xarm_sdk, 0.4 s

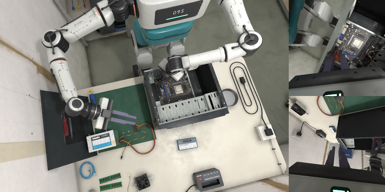R 531 -305 1020, 36 77 -53, -91 42 0, 16. L 301 -56 847, -17 0 -99, 81 57 -14, 20. Base. Camera 609 -260 1802, -22 5 -97, 25 97 -1
right.set_servo_cartesian([531.0, -305.1, 1019.9, 180.0, 58.2, -115.0])
right.set_gripper_position(104)
left.set_servo_cartesian([300.5, -56.4, 847.0, -171.9, -5.6, 124.1])
left.set_gripper_position(134)
base.move(0.0, 0.0, 0.0)

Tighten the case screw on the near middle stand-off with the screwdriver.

right.set_servo_cartesian([531.2, -305.2, 1019.6, 179.9, 58.2, -115.0])
left.set_servo_cartesian([300.6, -56.6, 849.0, -172.9, -7.0, 135.3])
left.set_gripper_position(0)
base.move(0.0, -0.1, 0.0)
